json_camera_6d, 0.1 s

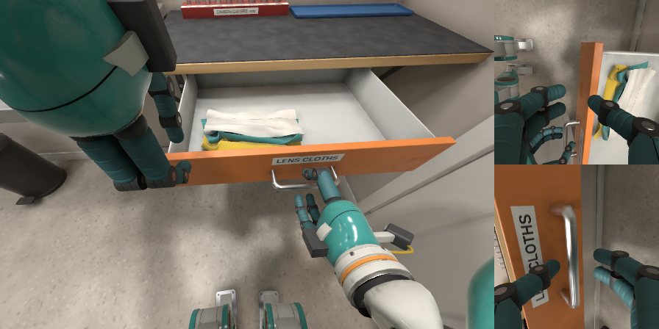R 112 45 308, -5 -41 91, 5 91 41, 38, tips 0 -28 146, 12 27 147, -12 27 147. L -84 -17 187, -2 38 93, -8 -92 38, 24, tips 0 21 145, 12 -20 146, -12 -20 146. Base. Head -4 56. Camera 1029, 0 -56 -83
{"right": {"position": [0.112, 0.045, 0.308], "rotation": [0.997, -0.069, 0.029, 0.051, 0.911, 0.409], "gripper": 0.038, "thumb": [0.000, -0.028, 0.146], "index": [0.012, 0.027, 0.147], "middle": [-0.012, 0.027, 0.147]}, "left": {"position": [-0.084, -0.017, 0.187], "rotation": [-0.997, 0.067, -0.045, -0.079, -0.923, 0.376], "gripper": 0.024, "thumb": [0.000, 0.021, 0.145], "index": [0.012, -0.020, 0.146], "middle": [-0.012, -0.020, 0.146]}, "base": [0.000, 0.000, 0.000], "head": [-0.072, 0.978]}

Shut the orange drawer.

{"right": {"position": [0.112, 0.045, 0.308], "rotation": [0.997, -0.069, 0.028, 0.052, 0.912, 0.407], "gripper": 0.036, "thumb": [0.000, -0.025, 0.146], "index": [0.012, 0.025, 0.147], "middle": [-0.012, 0.025, 0.147]}, "left": {"position": [-0.084, -0.017, 0.187], "rotation": [-0.997, 0.067, -0.045, -0.079, -0.923, 0.376], "gripper": 0.024, "thumb": [0.000, 0.021, 0.145], "index": [0.012, -0.020, 0.146], "middle": [-0.012, -0.020, 0.146]}, "base": [0.000, 0.000, 0.000], "head": [-0.071, 0.977]}
